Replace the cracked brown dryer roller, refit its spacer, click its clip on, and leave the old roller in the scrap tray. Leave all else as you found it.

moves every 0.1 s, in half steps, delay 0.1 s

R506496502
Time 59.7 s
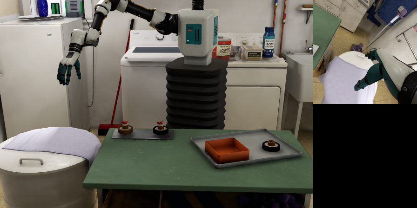C518 R396605676500600500464500407096t515488623i521606624m504606625r487607622l472604602e440513757

Rm500498500
Ri498500500m500481499r500489501l500498501
Ri496500500m500456485r500458494l502476507
Ri495500500m502445462r502437467l506446496
Rm502460457r503451448l507440468
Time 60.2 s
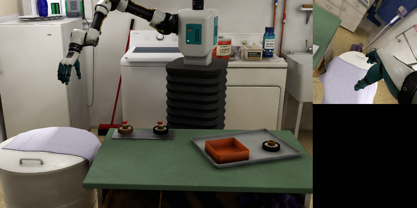C518 R396605676500600500464500407080t515488623i517606624m504560608r488561613l474575609e440512757

Ri498500500m502484470l505463455
Rm501496488l501490466
Rm500499494l500500486
Rt500501500i500499500m500500495r500500495l500501494
R507498503t500512501i500489501
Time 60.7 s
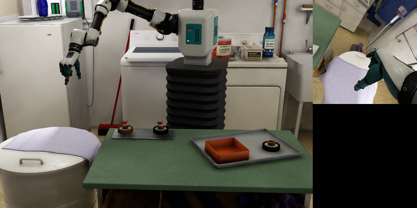C518 R396605676500600500464500407071t515488623i515605624m506543576r490540569l478538562e440512757

R508500501t500515501i500487501
Rt500513499i500485495
Rt500511493i500486487
Rt500513484i500487483
Rt501510485i501490489
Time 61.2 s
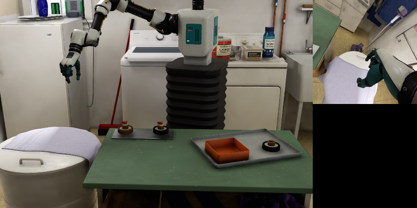C518 R397605676500600500464500407036t516511617i516580612m506544574r490540566l479539560e440513757

Rt501510489i501492495
Rt500504496i500497499
Rt500505499i500497500
Rt500502499i500498499l500500499
Rt500503500i500499500 B495503506
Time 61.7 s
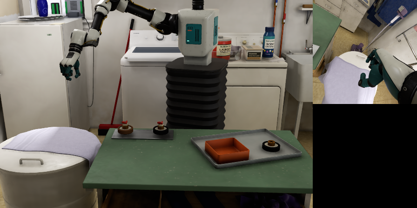C518 R397605676500600500464500407023t516520607i517572608m506544574r490540566l479539560e440513757

Rt500502499i500496499m500500499r500500499 B484509521
Rt500500501i500500501m500499500r500501500 B471516537
Rt501500500i500501500m500500501l501500501 B462521548
Rm500500501 B461522548
B468518540
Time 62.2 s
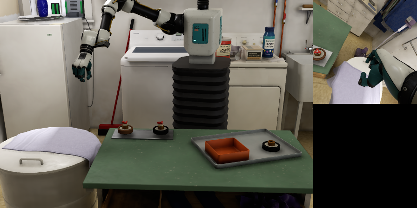C518 R422604667500600500476500403020t517522606i517571607m506544574r490541566l479539560e453513754

R503506503 B482510523
Rr500499500
hold
hold
hold
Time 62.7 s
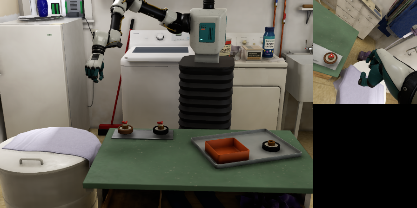C518 R428607664501600501480501402020t517522606i517572607m506544575r490540566l479539560e457513751

hold
R514488508
hold
hold
hold
